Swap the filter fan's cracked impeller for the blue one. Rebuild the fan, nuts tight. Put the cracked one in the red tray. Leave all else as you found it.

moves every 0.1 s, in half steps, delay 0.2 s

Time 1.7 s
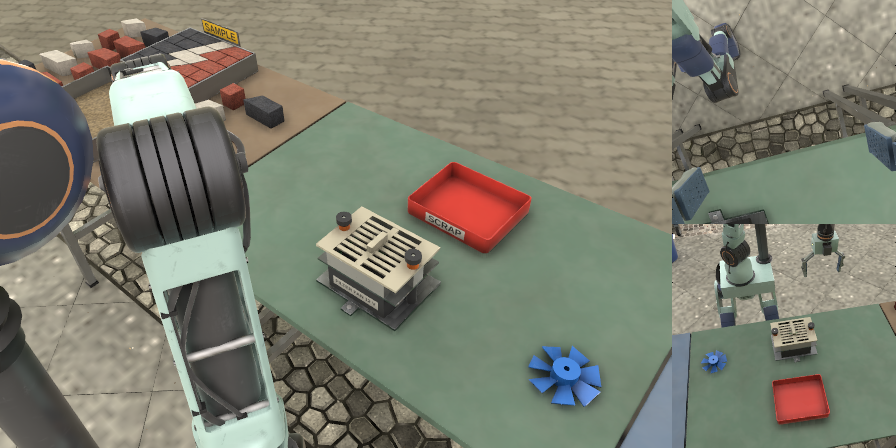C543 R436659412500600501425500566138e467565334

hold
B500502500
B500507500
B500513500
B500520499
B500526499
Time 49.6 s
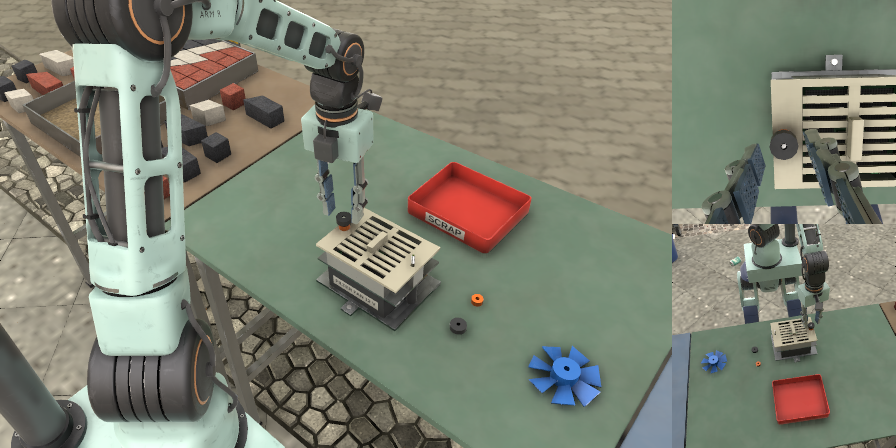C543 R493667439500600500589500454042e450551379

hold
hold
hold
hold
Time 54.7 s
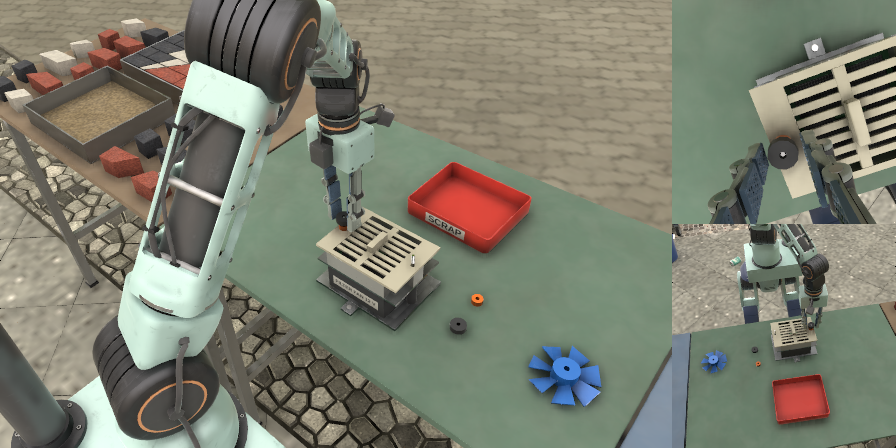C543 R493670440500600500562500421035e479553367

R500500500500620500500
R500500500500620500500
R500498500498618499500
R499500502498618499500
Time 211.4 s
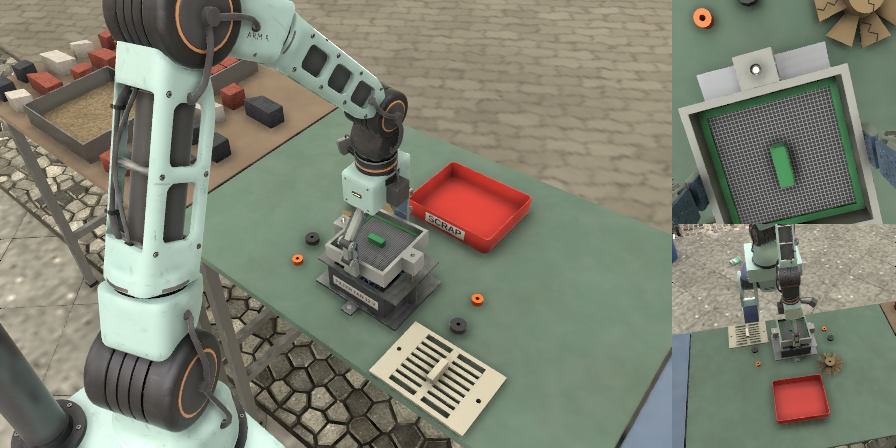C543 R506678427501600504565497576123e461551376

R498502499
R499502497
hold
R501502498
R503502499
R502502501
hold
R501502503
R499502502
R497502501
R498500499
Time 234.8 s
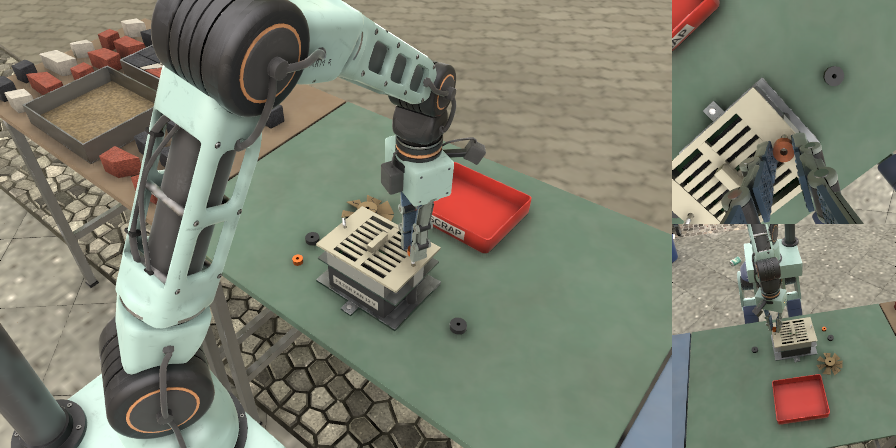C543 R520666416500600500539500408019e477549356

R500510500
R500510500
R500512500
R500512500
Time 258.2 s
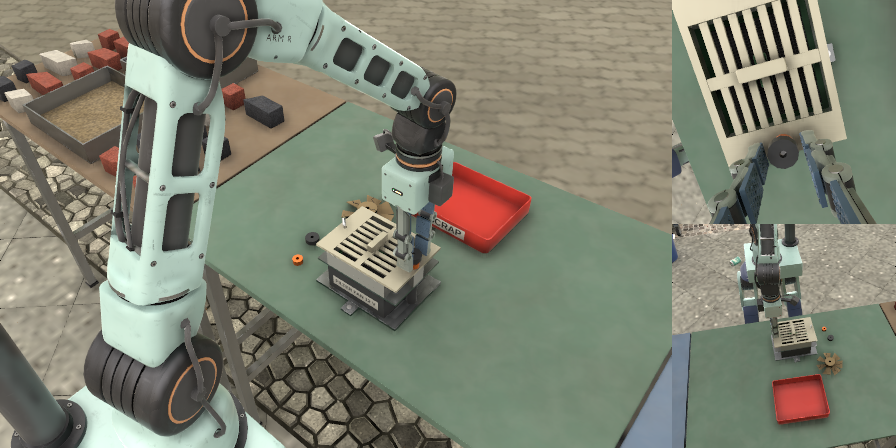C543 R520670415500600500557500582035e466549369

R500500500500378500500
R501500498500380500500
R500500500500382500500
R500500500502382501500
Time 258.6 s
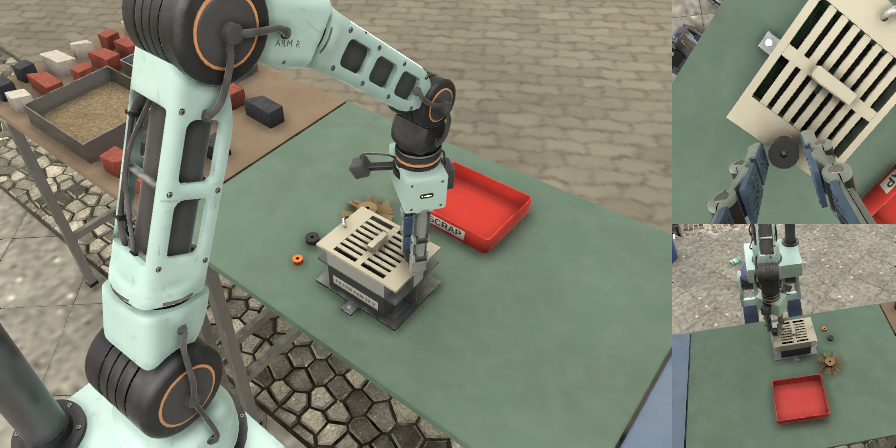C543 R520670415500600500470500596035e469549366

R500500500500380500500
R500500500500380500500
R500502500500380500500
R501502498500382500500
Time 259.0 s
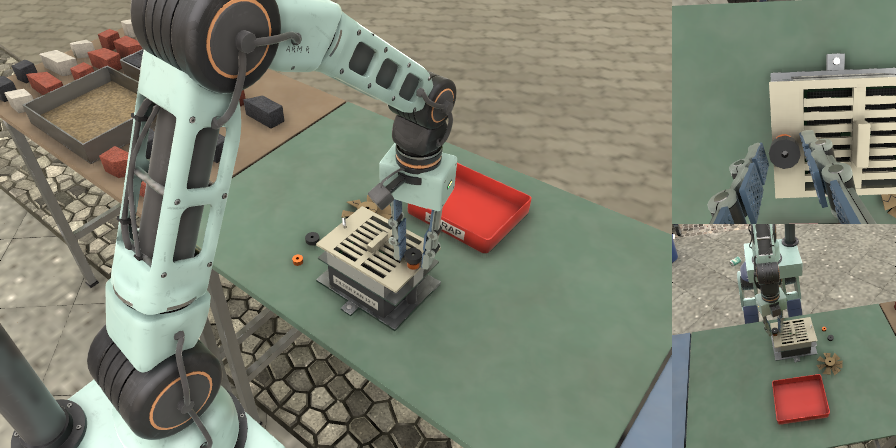C543 R520670415500600500407500537035e471549363

R500500500500380500500
R500500500500380500500
R500500500500380500500
R500500500500382500500
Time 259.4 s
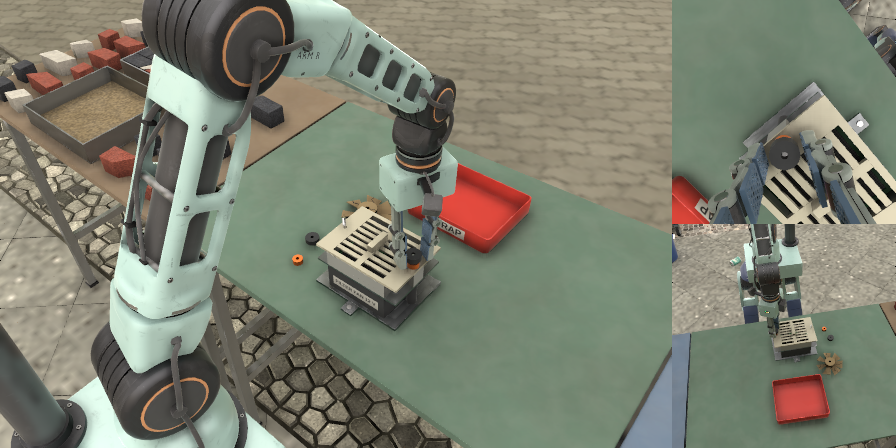C543 R520670415500600500413500450035e474549361

R500500500502382501500
R500500500502380501500
R501500498500380500500
R500500500500380500500
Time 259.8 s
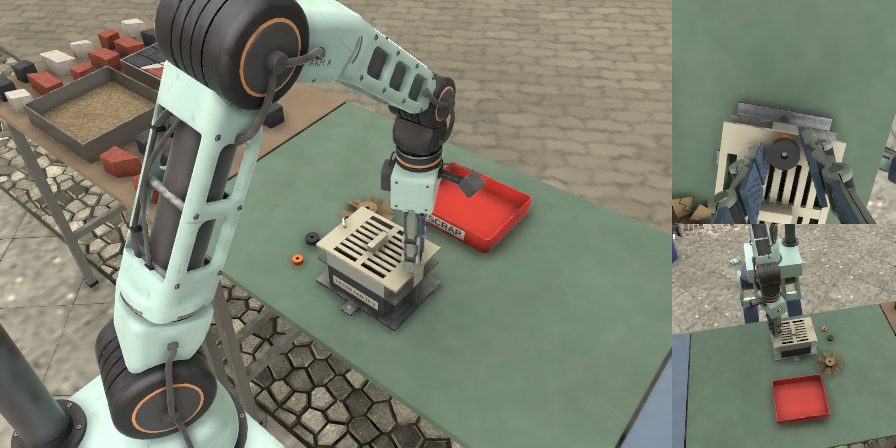C543 R520670415500600500484500401035e477550358

R500500500500388500500
R500500500500430500500
R500500500500476500500
hold
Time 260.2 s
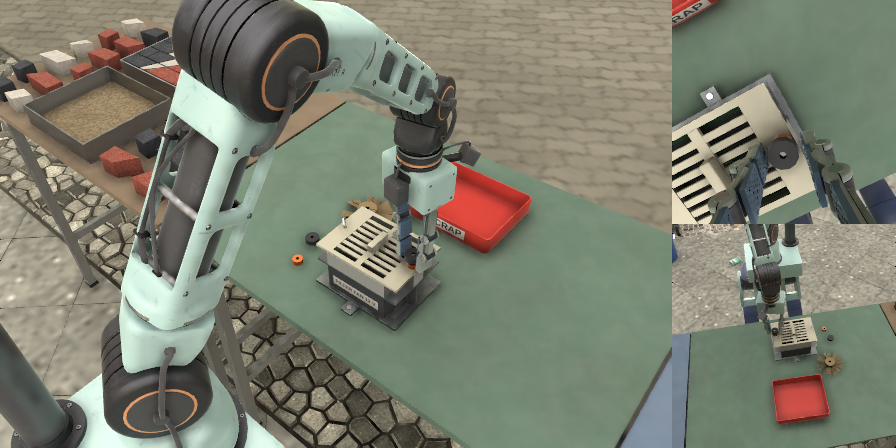C543 R520670415500600500566500425035e481551355

hold
R500500500500502500482
hold
hold
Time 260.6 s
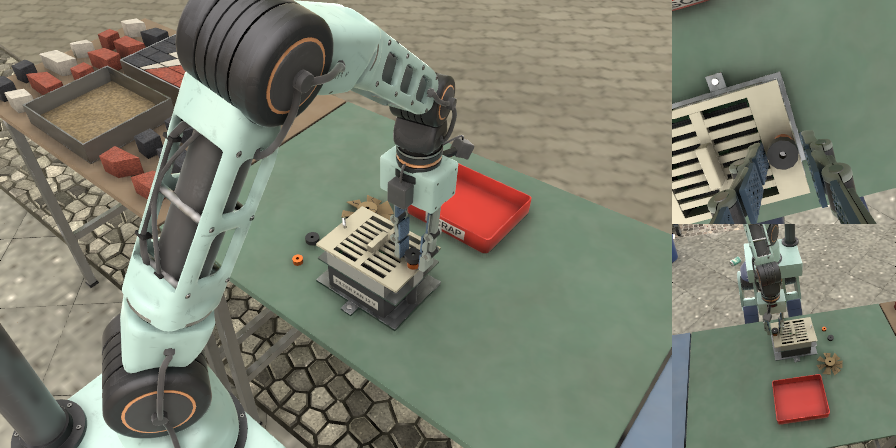C543 R520670415500600500574500433035e482551355

hold
hold
hold
R501500498500508500500
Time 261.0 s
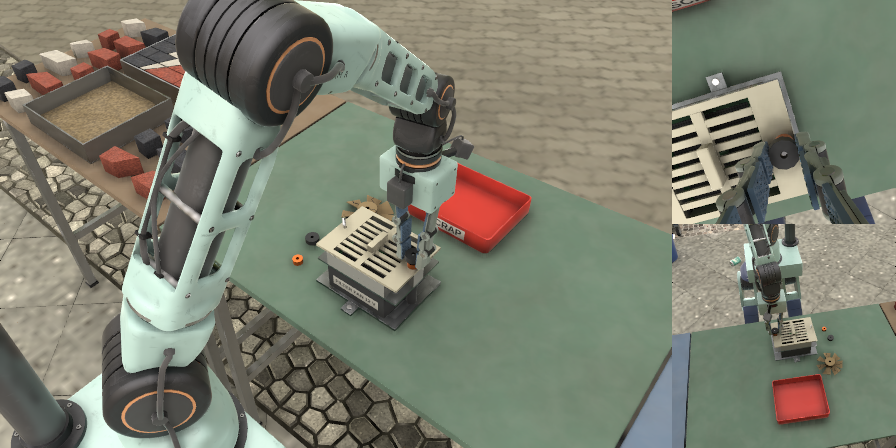C543 R520670416500600500574500432025e482551355

R501500498500550500500
R501500498500594500500
R501500498500614500500
R501500498500620500500
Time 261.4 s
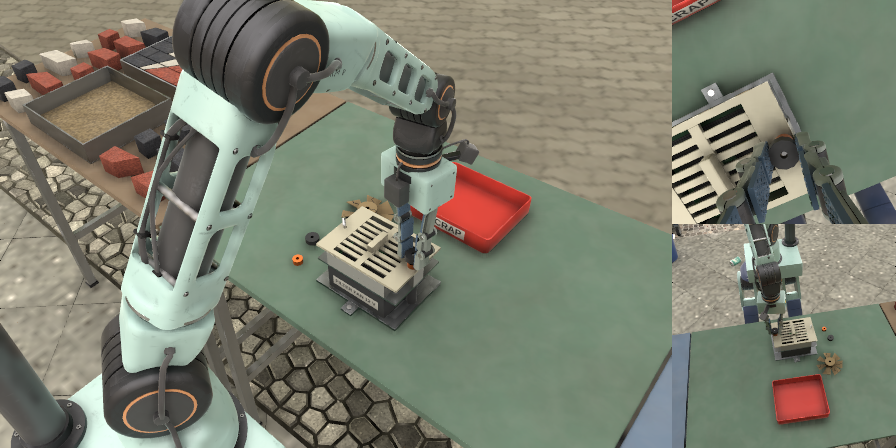C543 R520670416500600500555500416025e481550355

R501500498500620500500
R501500498498620499500
R500500500498620499490
R500500500497620501500
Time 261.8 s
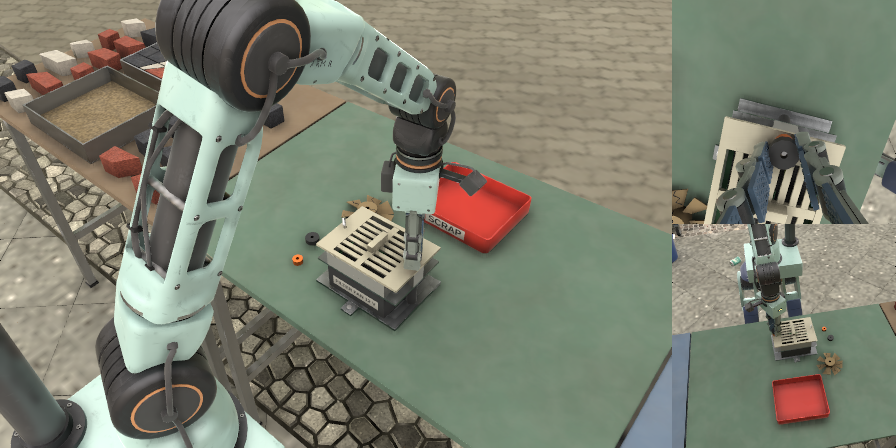C543 R520670415500600500469500405025e477550358

R500500500499620502500
R500500500499620502500
R500500500497620501500
R500500500497620501500
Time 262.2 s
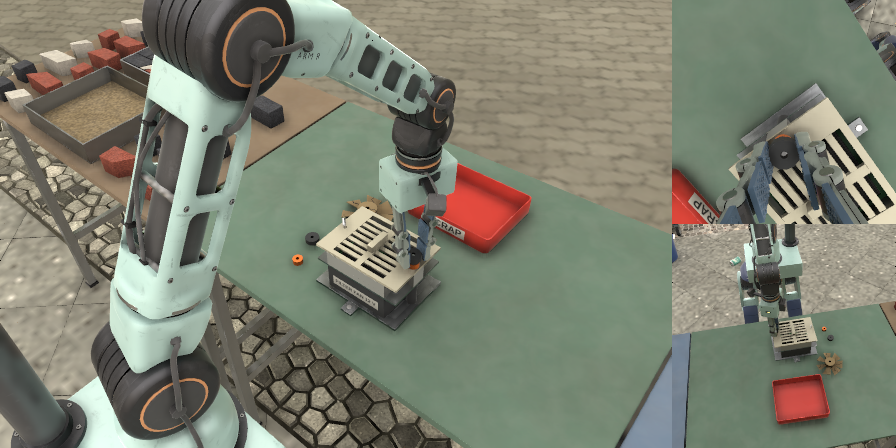C543 R520670415500600501406500465025e474549361

R500500500500618500500
R500500500500620500500
R500500500500620500500
R500500500500622500500
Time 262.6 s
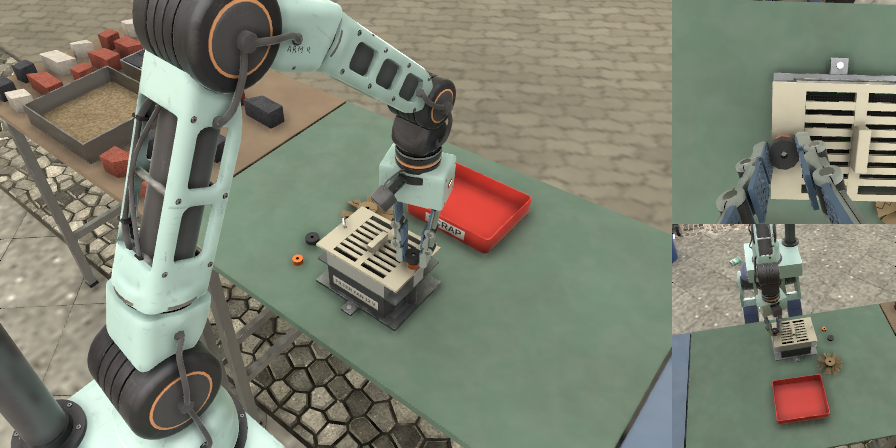C543 R520670415500600500414500551025e471549364

R500500500500620500500
R500498500500620500500
R500498500500620500500
R500498500500620500500
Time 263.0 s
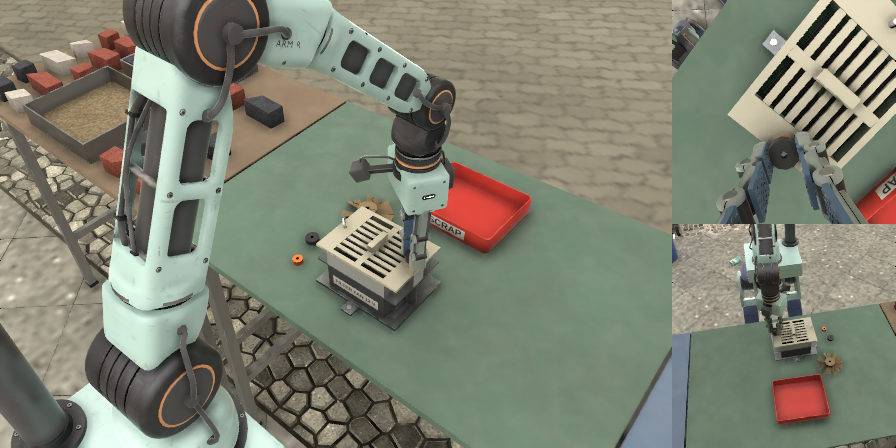C543 R520670415500600500487500599025e469549366

R500498500500620500500
R502498501499620502500
R502498501499618502500
R500498500498618499500
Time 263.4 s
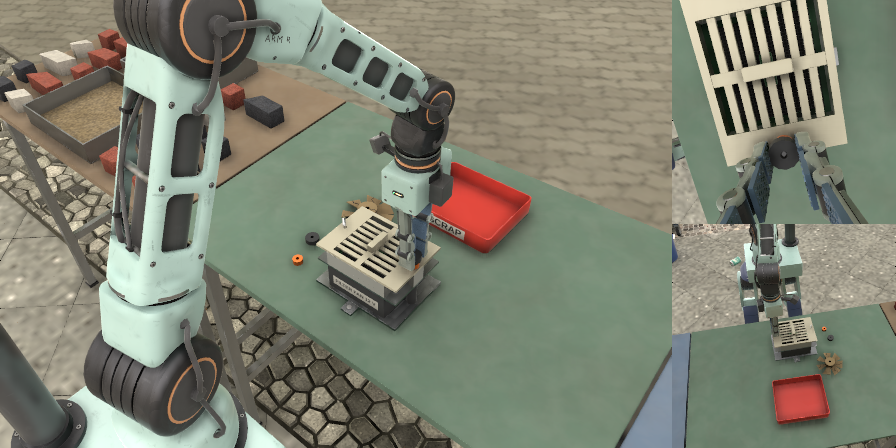C543 R520670415500600500570500572025e466549369

R500498500498618499500
R500498500500620500500
R502498501500620500500
R502498501500614500500
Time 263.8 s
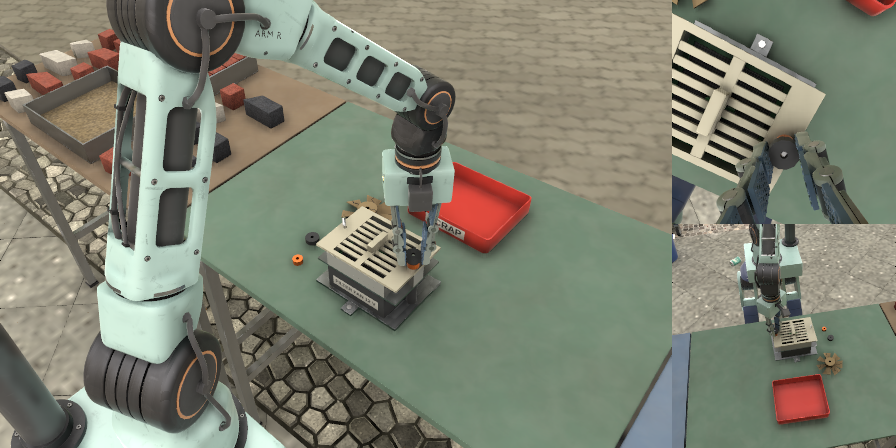C543 R520670415500600500600500491025e463550373

R502498501500570500500
R502498501500524500500
hold
hold
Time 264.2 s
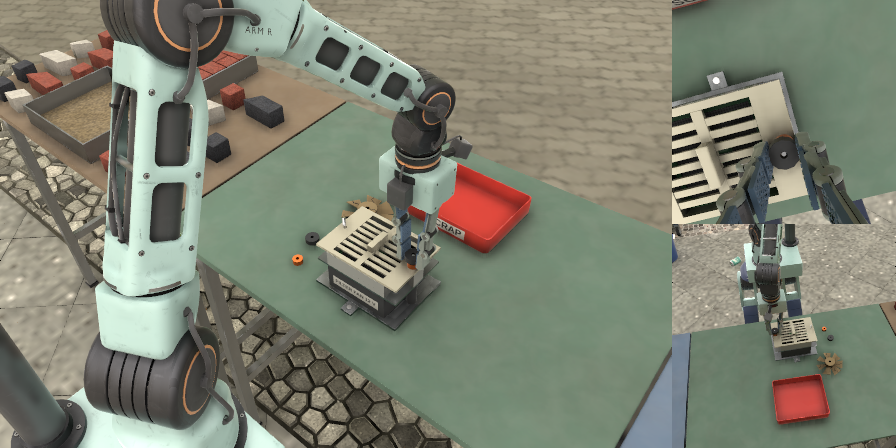C543 R520670415500600500574500433025e460551376

R502498501500500500510
hold
hold
R498500499
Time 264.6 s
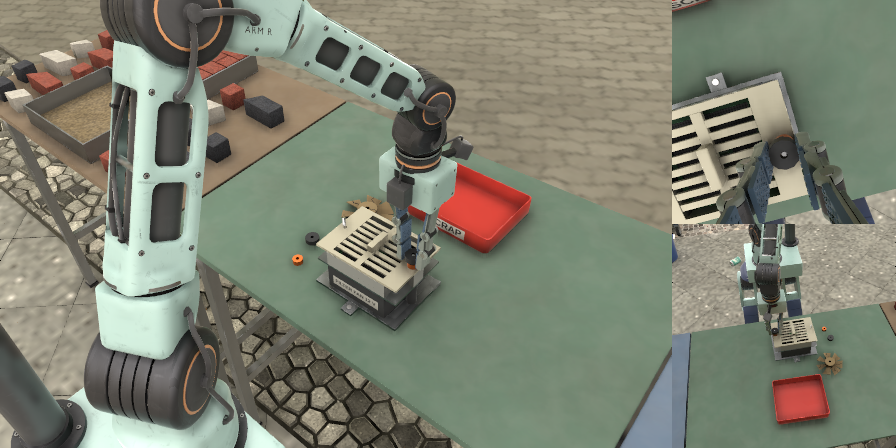C543 R520670415500600500573500432027e460551376

R497500501500490500500
R498500499500452500500
R500500500500410500500
R501500498500390500500
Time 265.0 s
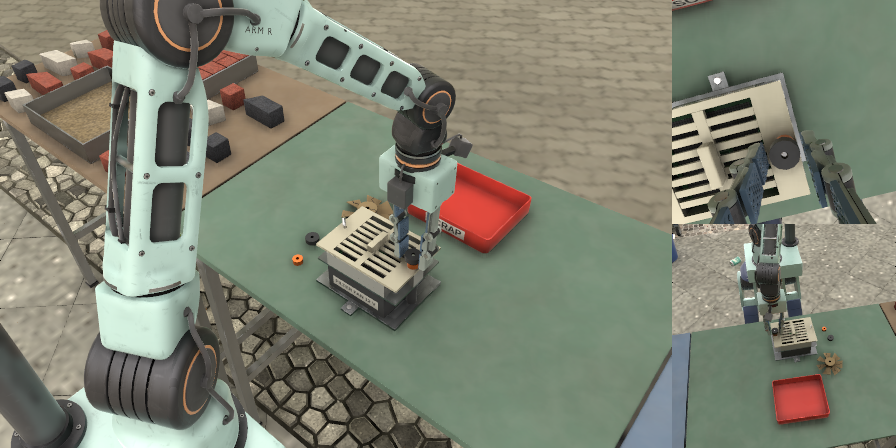C543 R520670415500600500578500438035e460551376

R500500500500386500500
R500500500500384500500
R500502500500384500500
R500500500500384500500
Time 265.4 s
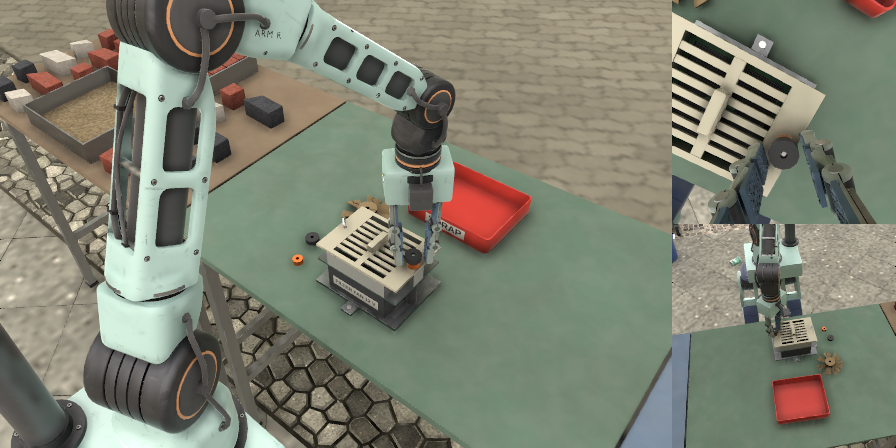C543 R520670415500600500599500514035e463550373

R501500498500386500500
R500500500500386500500
R500500500499386502500
R500500500499386502500
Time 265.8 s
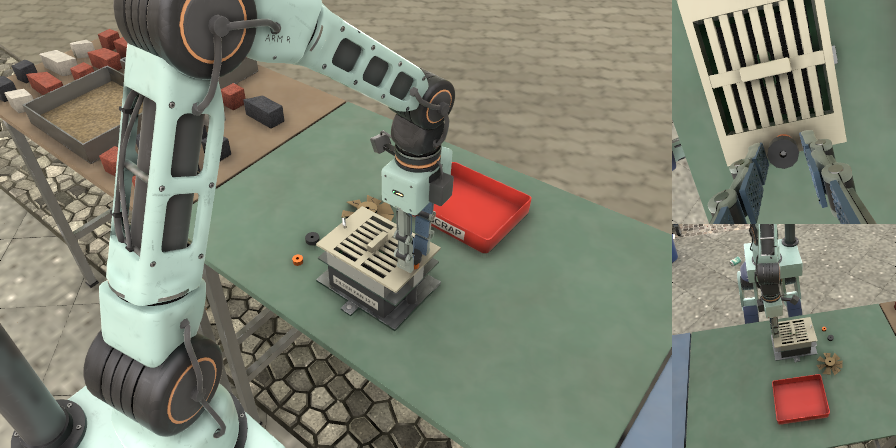C543 R520670415501600500554500584035e466549369

R500500500502386501500
R500500500502386501500
R501500498500386500500
R500502500500386500500
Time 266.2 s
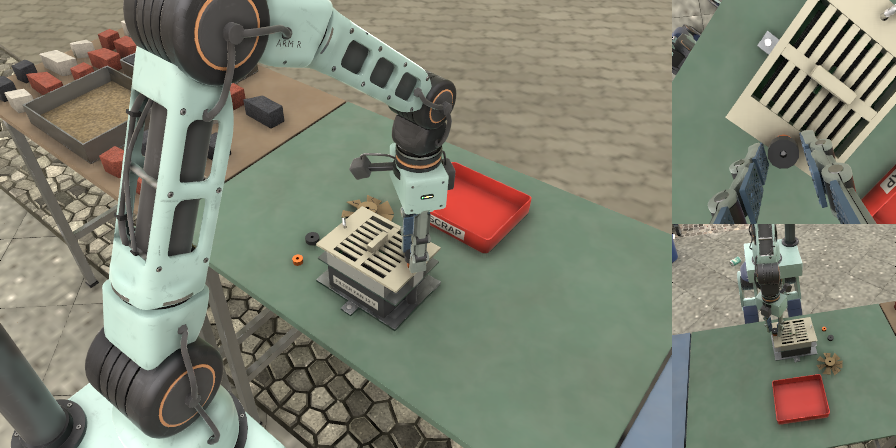C543 R520670415500600500472500596035e469549367

R500500500500386500500
R500500500500386500500
R500500500500386500500
R500500500500384500500
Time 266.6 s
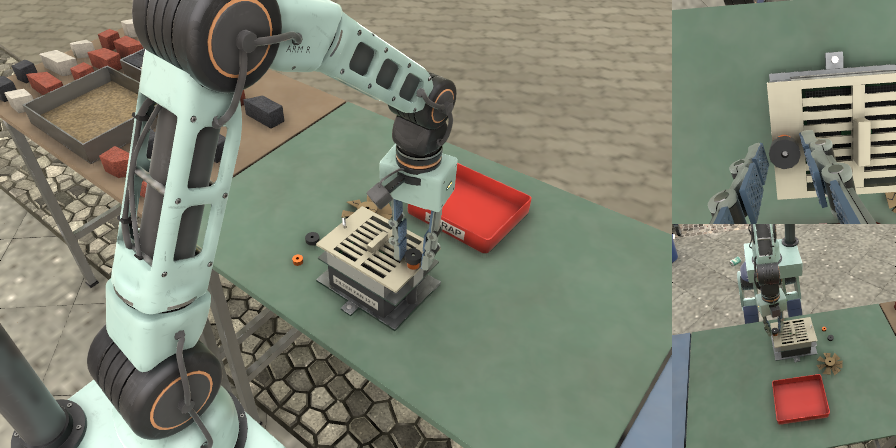C543 R520670415500600500409500541035e471549364

R500500500502386501500
R500500500502386501500
R500500500500386500500
R498500499500386500500
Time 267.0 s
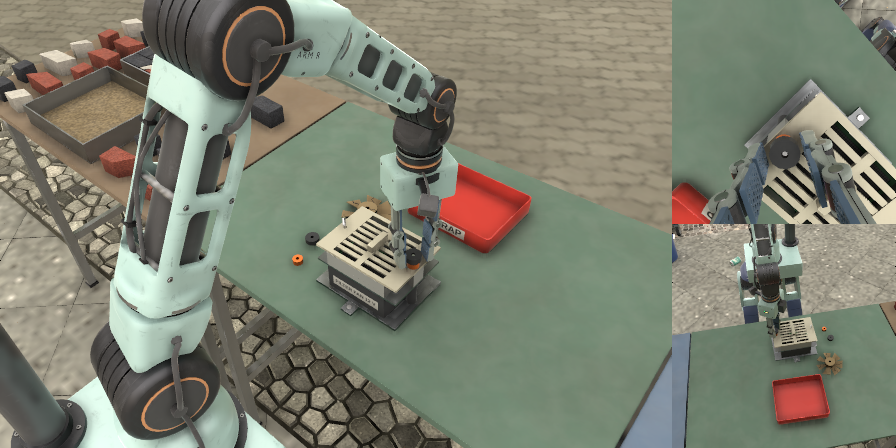C543 R520670415500600500409500458035e474549362

R500500500500384500500
R501500498500384500500
R501500498502386501500
R500500500502386501500
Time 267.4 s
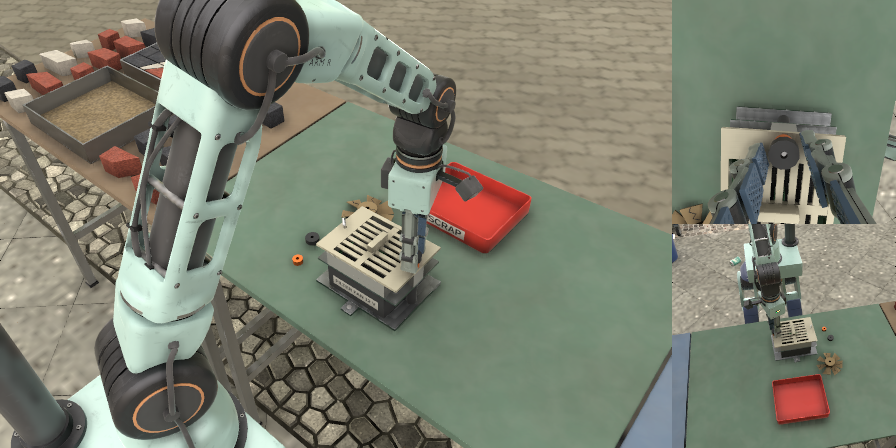C543 R520670415500600500473500404035e477550359

R500500500500390500500
R500500500500414500500
R500500500502440501500
R500500500502452501500
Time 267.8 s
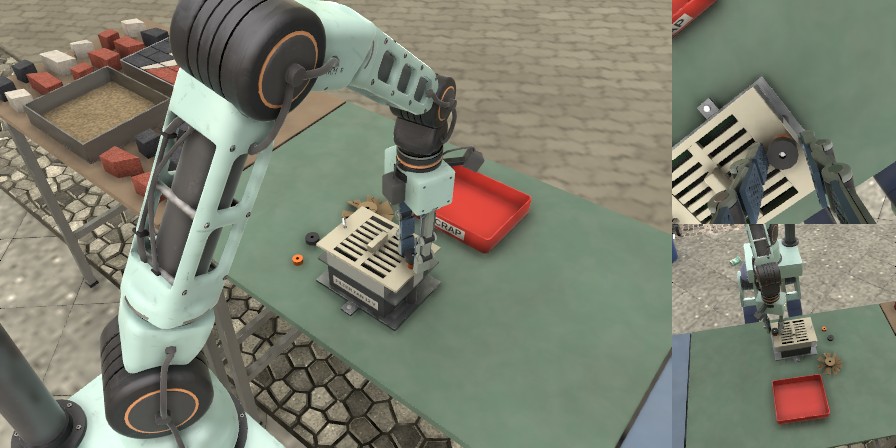C543 R520670415500600499552500415035e480550356

R500500500500454500500e514504488
R500500500500458500500e530510474
R500500500500476500500
Re514504488
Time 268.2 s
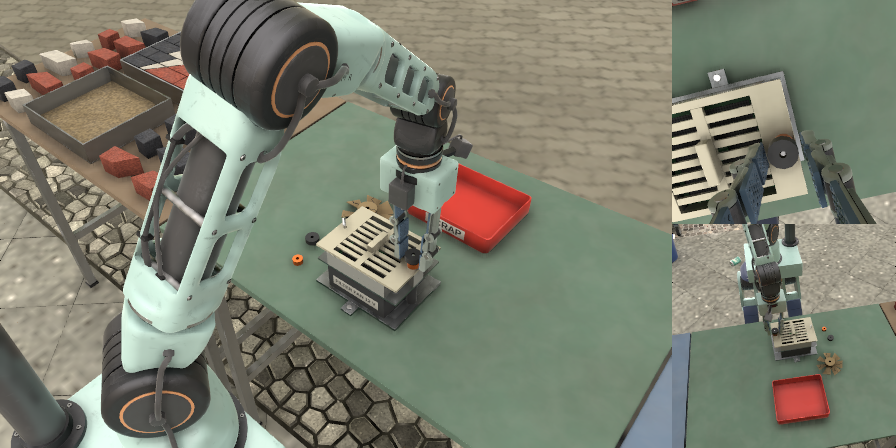C543 R520670415500600500580500440035e483551354

hold
hold
R500500500500500500482
R500500500
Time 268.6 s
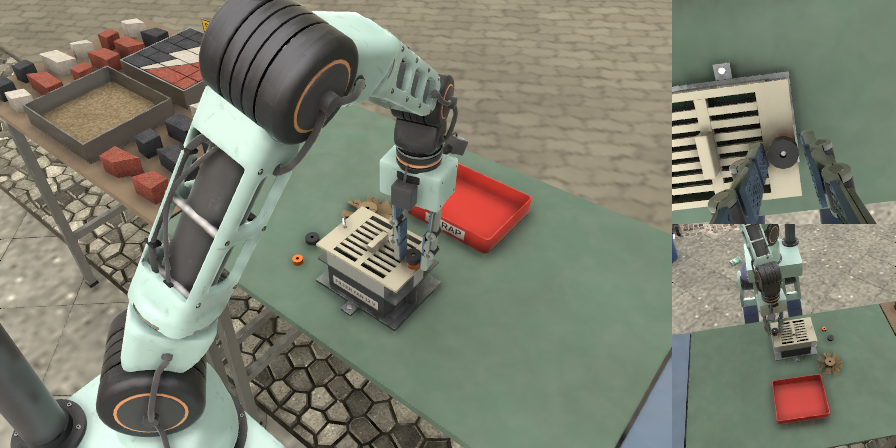C543 R520670415500600500584500445035e486552351

hold
hold
hold
hold
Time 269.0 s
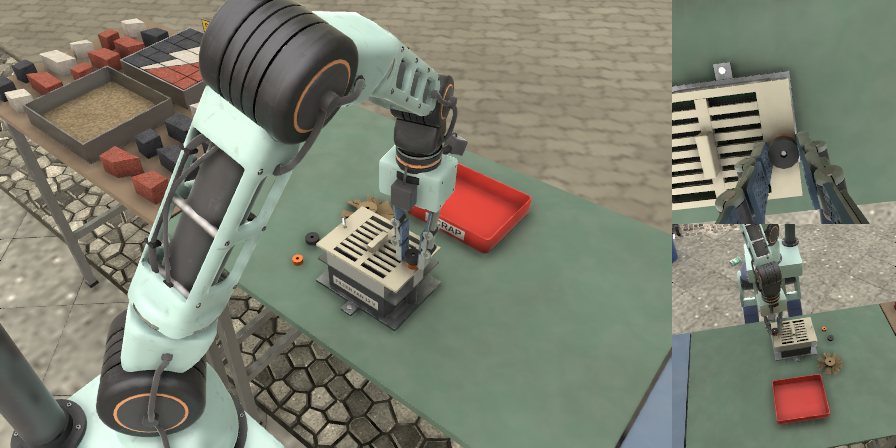C543 R520670415500600500584500445026e486552351

R503500499500510500500
R503500499500552500500
R503500499500594500500
R503500499498612499500
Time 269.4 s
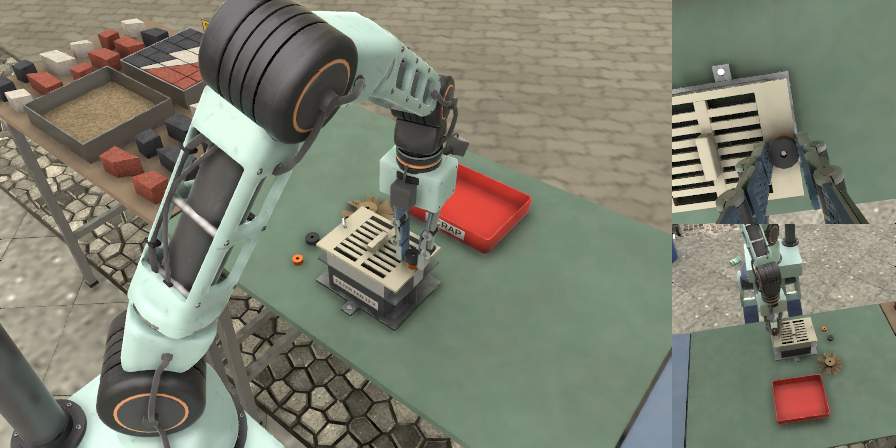C543 R520670415499600500579500439025e486552351

R503500499498616499500
R503500499498616499500
R503500499498614499500
R503500499498614499500
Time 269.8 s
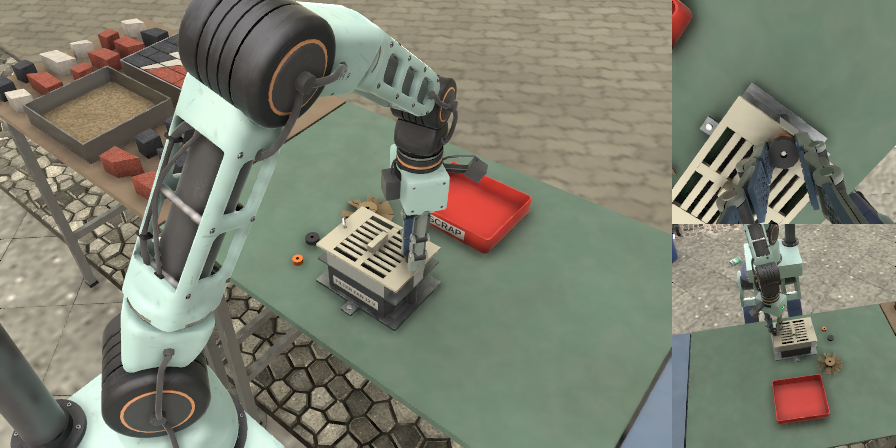C543 R520670415499600501509501400025e482551354

R503500499498616499500
R503500499497616501500
R503500499497616501500
R501500498497616501500
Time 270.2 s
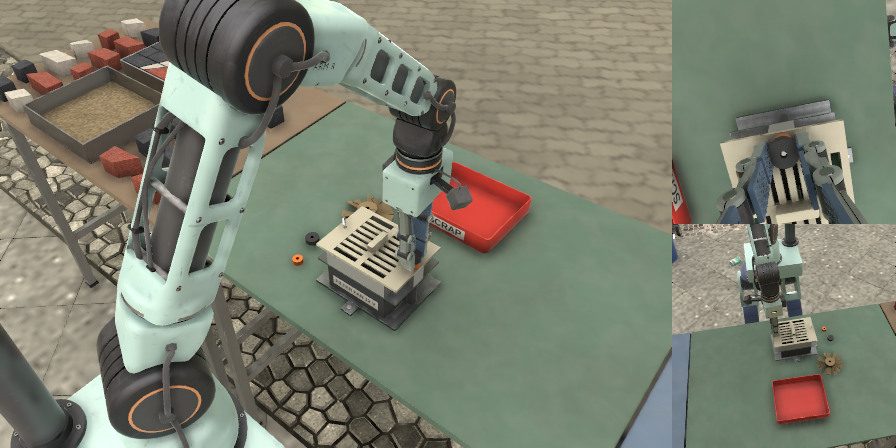C543 R520670416500600501431501428025e478550357

R501500498497616501500
R501500498497614501500
R501500498497614501500
R501500498497614501500
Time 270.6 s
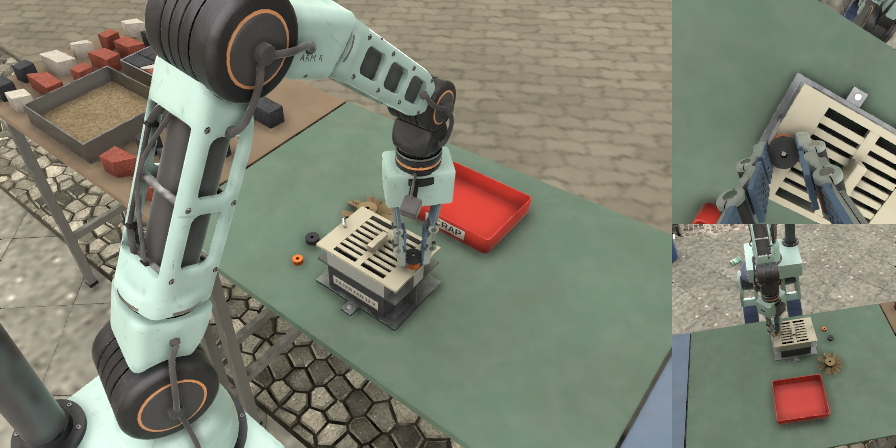C543 R520670416500600501400500505025e475549360

R501500498497616501500
R501500498499614502500
R500500500499614502500
R500498500499614502500
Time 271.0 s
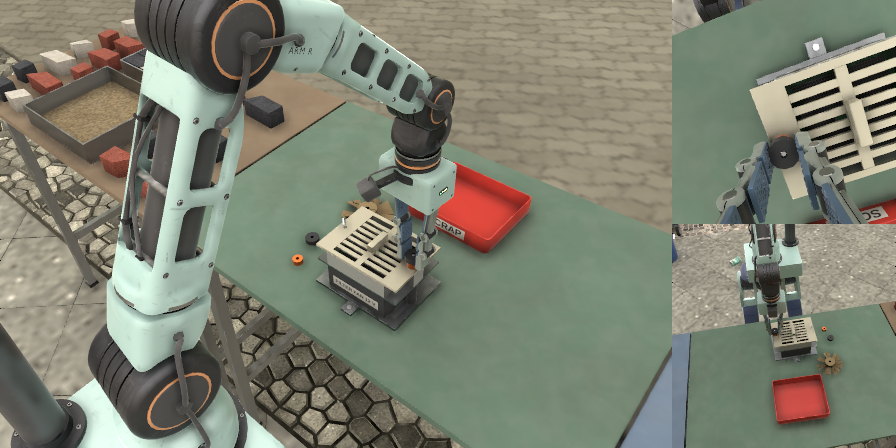C543 R520670415501600500438500579025e472549363

R500498500499616502500
R500498500500614500500
R500498500500614500500
R500498500500614500500
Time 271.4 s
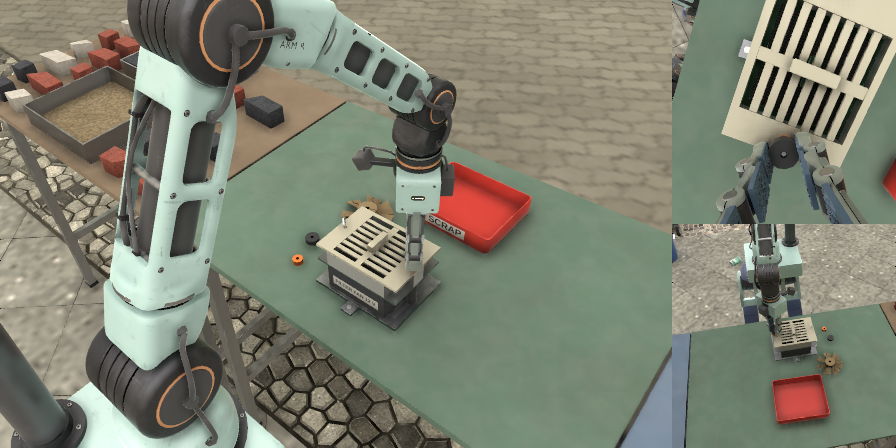C543 R520670415500600500519500598025e470549366

R500498500498614499500
R500498500498614499500
R499498502500616500500
R499498502500614500500e492502510
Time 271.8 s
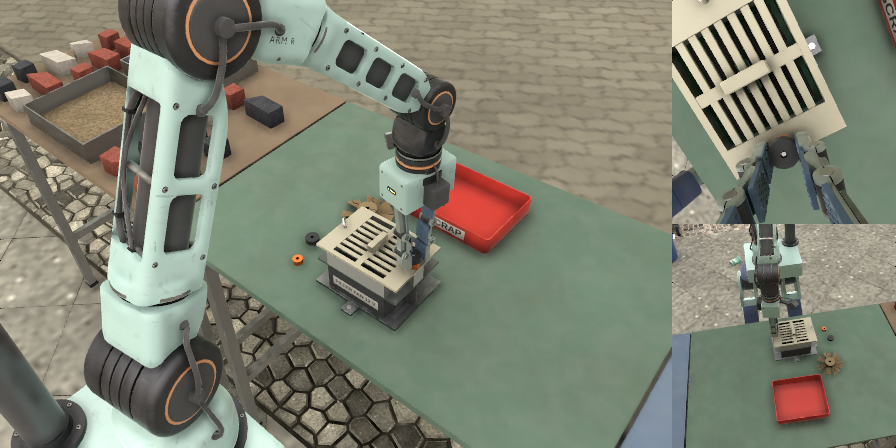C543 R520670415500600500587500550025e467549369

R501498503500608500500
R501498503500586500500
R501498503500562500500
R501498503500552500500
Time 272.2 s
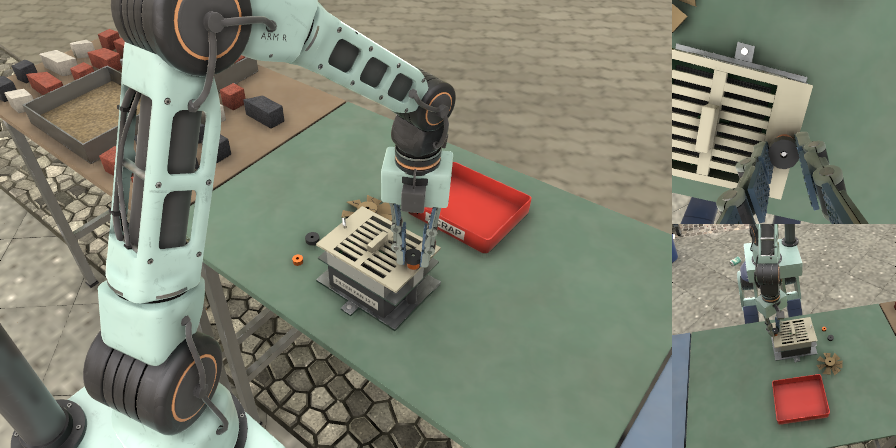C543 R520670415500600500596500472025e464549371

R501498503500548500500
R502498501500538500500
R502498501500526500500
R500500500500494500500
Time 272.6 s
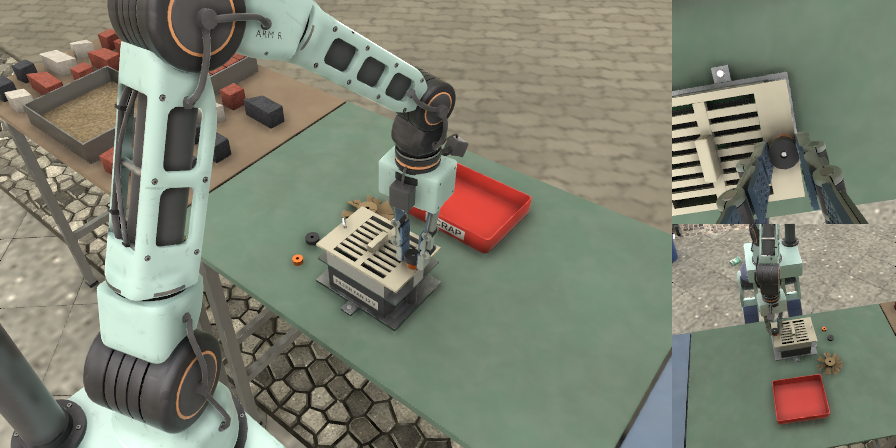C543 R520670415500600500579500439025e463550373

hold
hold
hold
hold
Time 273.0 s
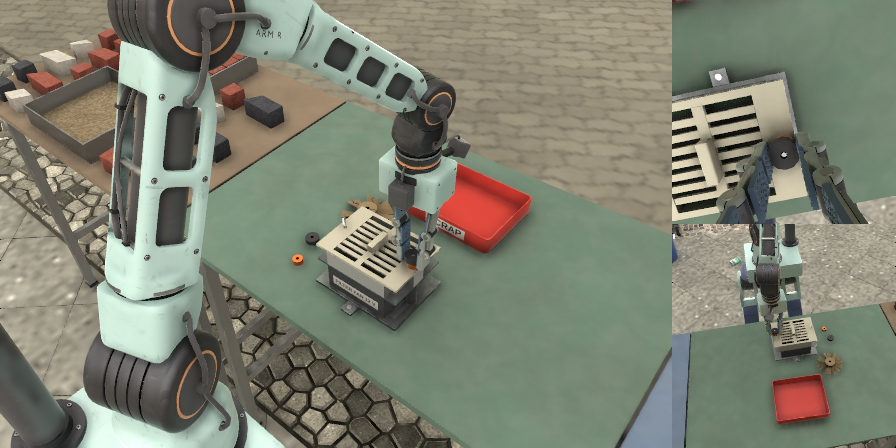C543 R520670415500600500579500438025e463550373

R500500500500498500517
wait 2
R500500500500498500500
R498496499500490500500
R497478501500464500500
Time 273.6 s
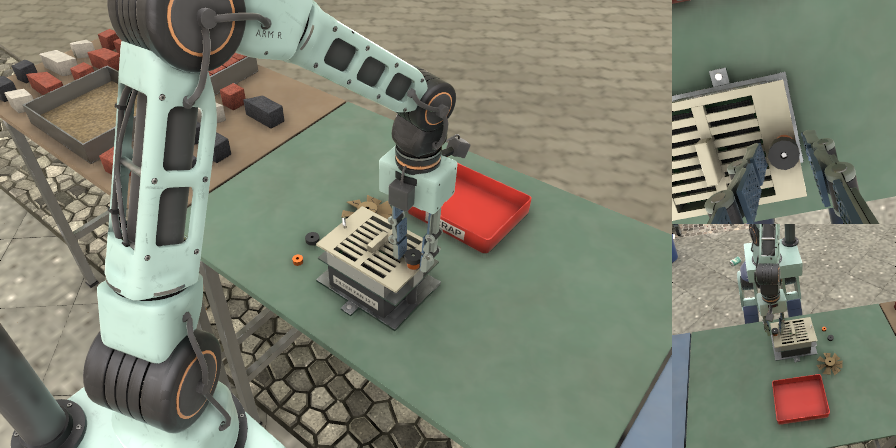C543 R520670415500600500579500439042e463550373

R495462502500436500493
R486454507500420500500
R472460515500412500500
R456480523500408500500
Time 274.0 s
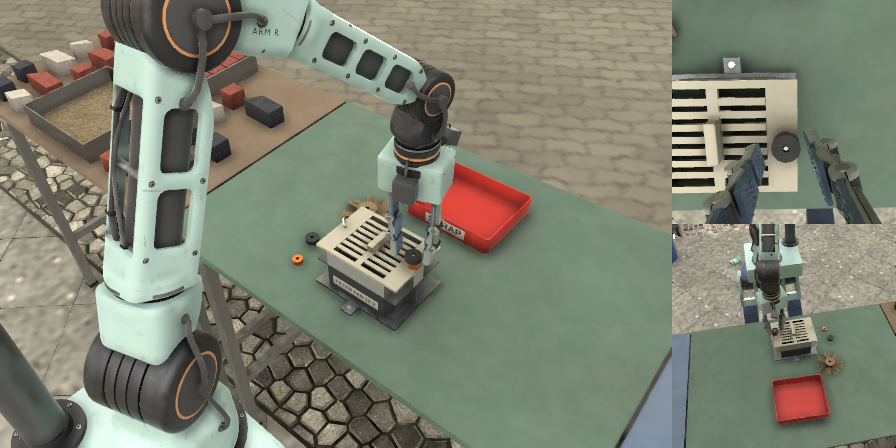C543 R520666416500600500592500461042e462549370

R441500532500404500500
R425510540500400500500
R414510546499398502500
R408508549499396502500
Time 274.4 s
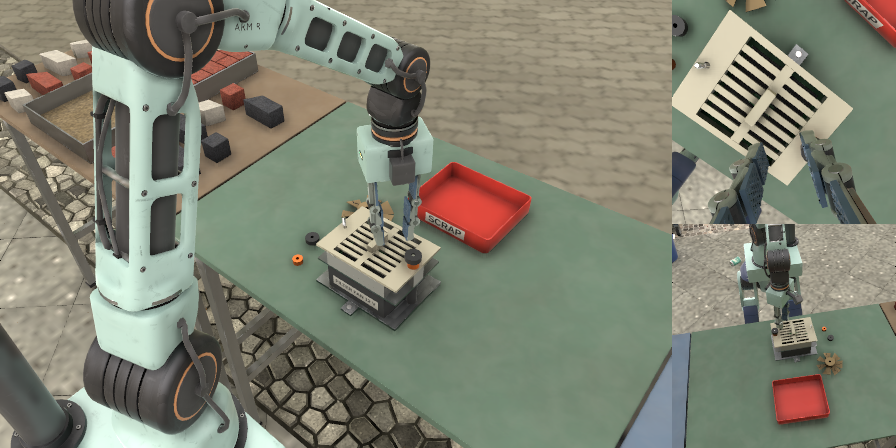C543 R511661420501600500596499529035e459546365

R408508549500396500500
R409512547502394501500
R412518546501394503500
R422534541499396502500
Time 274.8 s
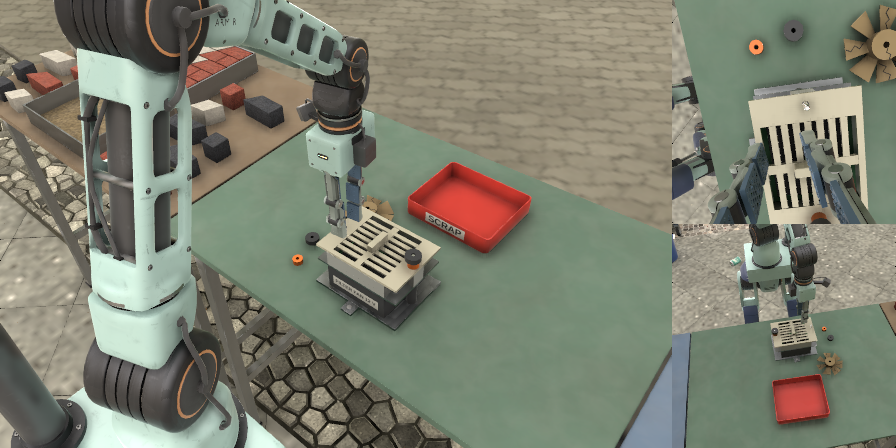C543 R492663430501600500547500588035e456546366

R435550536499398502500
R453568526501400503500
R469578517502402501500
R484574508502408501500
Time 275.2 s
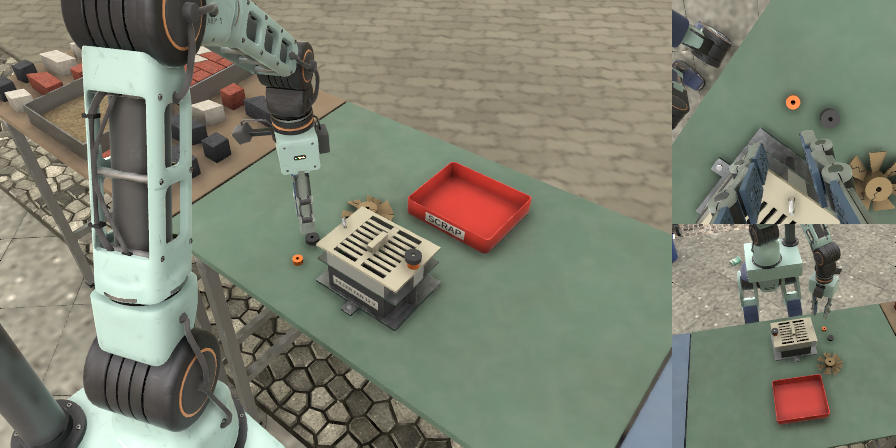C543 R475670439501600499471501596035e456548372

R490562504502412501500
R497544503502416501500
R497530501500428500500
R500514500500460500500
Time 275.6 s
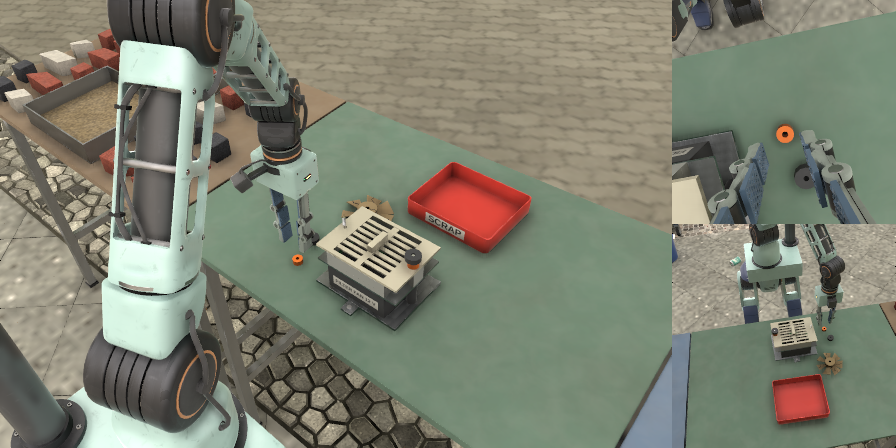C543 R470685442500600500416500554035e461553381

hold
R500498500500498500500
hold
R500500500
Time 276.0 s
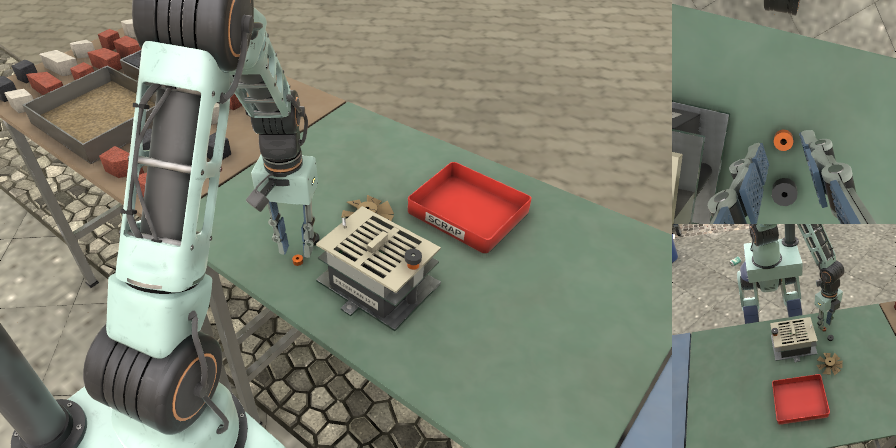C543 R469690442500600500402500522035e464555383

R500504500
R500518500
R501530498499502502500
R503532499
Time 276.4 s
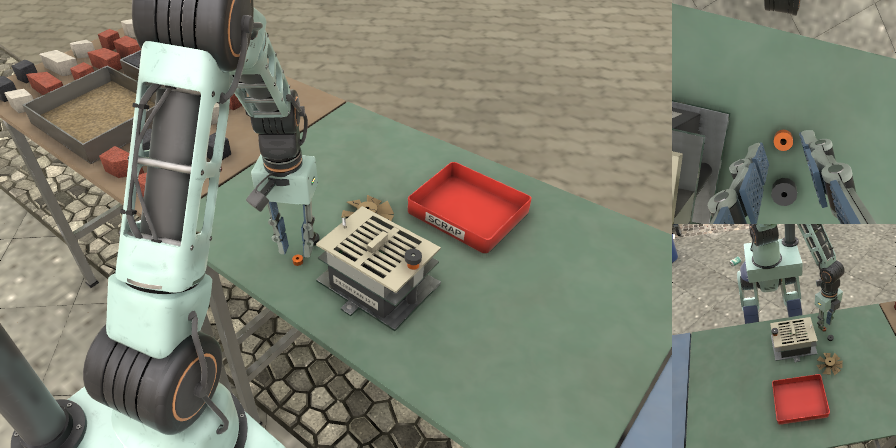C543 R469690442500600500402500522035e464555383

R502524501
R500514500
R500504500
hold
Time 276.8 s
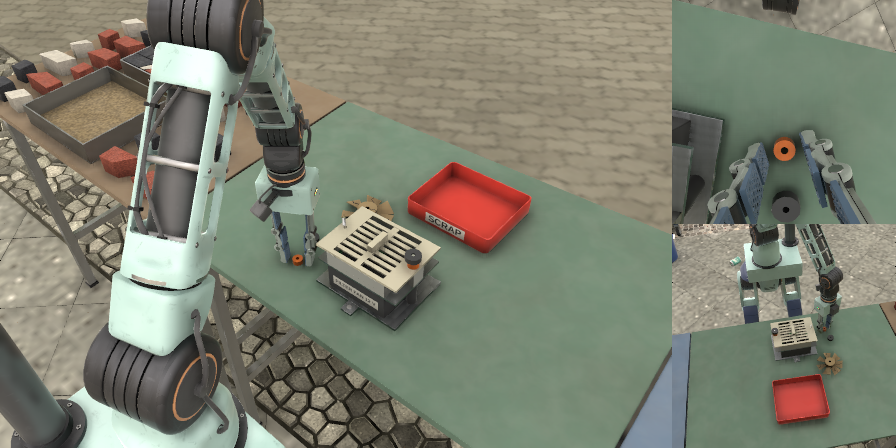C543 R470696442499600500403500523035e466558387

R500498500501500498477
R500500500
hold
hold
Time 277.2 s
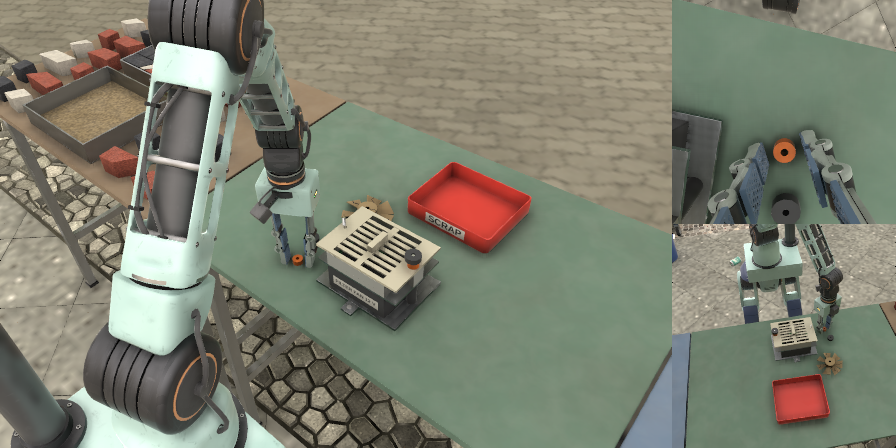C543 R470696442500600500403500523034e465558387

hold
hold
hold
R500500500500500500490
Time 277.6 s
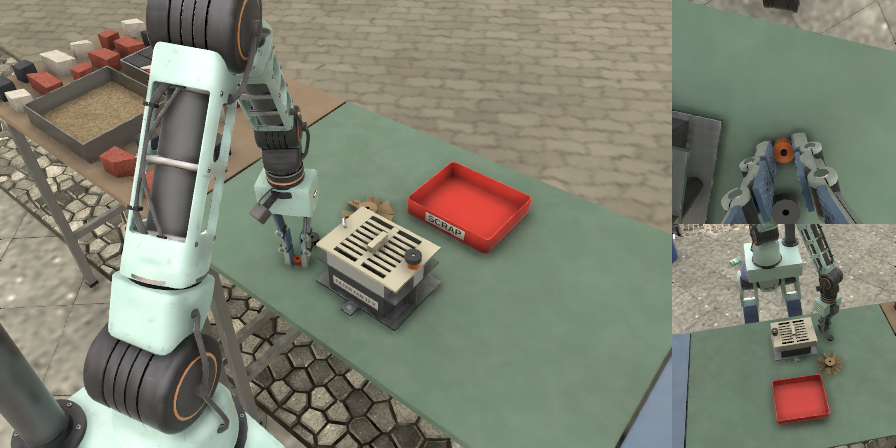C543 R470696442500600500403500523019e465558387

hold
hold
hold
hold
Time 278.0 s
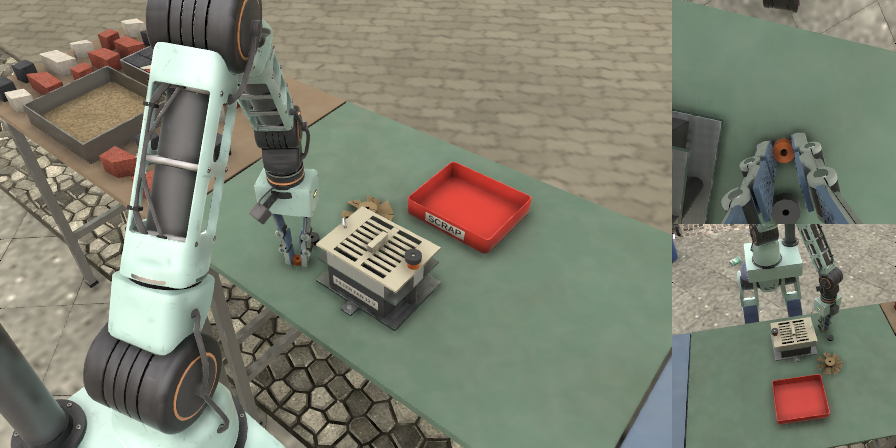C543 R470696442500600500403500523018e465558387

R500476500499466502500
R500450500501432503500
R502420501502414501500
R500404500500406500500
R503398499499400502500
